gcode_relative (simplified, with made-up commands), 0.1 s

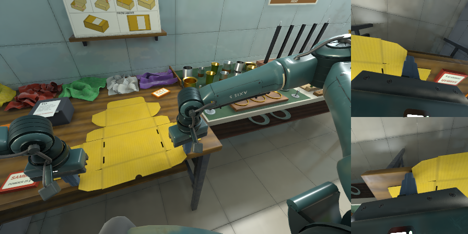R 404 -172 19, 7 -4 -100, -8 100 -5, 0. L 405 179 20, 8 5 -100, 8 100 6, 0. Base. Camera 109 -28 439, 72 -25 -64, -33 -95 0

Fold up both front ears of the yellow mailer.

T1 G91 G1 X-1.3 Y1.1 Z3.2 A1.6 B-2.8 C-1.0 S0.2
T2 G91 G1 X-1.1 Y-1.5 Z3.4 A-1.0 B-2.6 C1.0 S0.0
